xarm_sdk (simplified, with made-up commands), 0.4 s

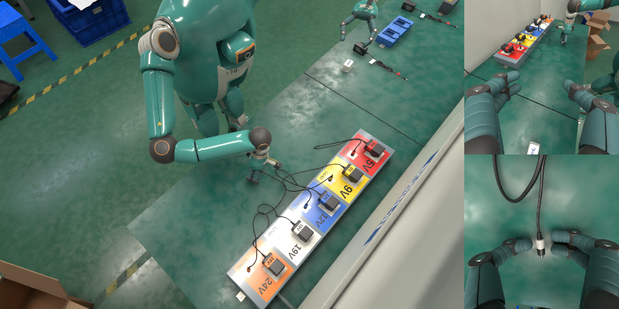R 428 -203 797, 1 1 -100, 31 -95 0, 25, tips 0 -21 128, 12 20 129, -12 20 129. L 399 360 1043, 30 -81 -50, -94 -35 0, 68, tips 0 43 145, 12 -42 146, -12 -42 146. Base. Camera 745 -630 1841, -37 34 -86, 72 69 -3
right.set_servo_cartesian([427.8, -202.8, 797.2, -179.8, -0.7, 18.0])
right.set_gripper_position(165)
right.move_thumb(0.0, -21.3, 127.8)
right.move_index(11.5, 20.3, 128.8)
right.move_middle(-11.5, 20.4, 128.6)
left.set_servo_cartesian([399.0, 360.0, 1043.3, 179.9, -60.2, -69.6])
left.set_gripper_position(455)
left.move_thumb(0.0, 42.8, 144.8)
left.move_index(11.5, -41.9, 146.3)
left.move_middle(-11.5, -41.7, 146.1)
base.move(0.0, 0.0, 0.0)

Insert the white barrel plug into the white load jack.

right.set_servo_cartesian([429.8, -201.8, 794.7, -179.9, -0.7, 18.0])
right.set_gripper_position(101)
right.move_thumb(0.0, -15.8, 126.7)
right.move_index(11.5, 16.8, 128.8)
right.move_middle(-11.5, 17.4, 128.5)
left.set_servo_cartesian([400.6, 359.6, 1044.1, 180.0, -60.2, -69.7])
left.set_gripper_position(459)
left.move_thumb(0.0, 42.4, 144.8)
left.move_index(11.5, -41.6, 146.3)
left.move_middle(-11.5, -42.0, 146.2)
